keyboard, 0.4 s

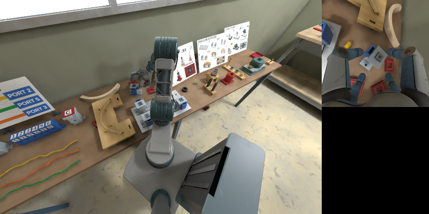R -181 597 655, -62 79 0, -1 -1 100, 92, tips 0 -55 158, 55 0 158, 0 55 157, -55 0 158. Base. Head -55 55. Camera 1546, 0 82 57, 100 0 0

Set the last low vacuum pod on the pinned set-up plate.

> a13 f18 s1
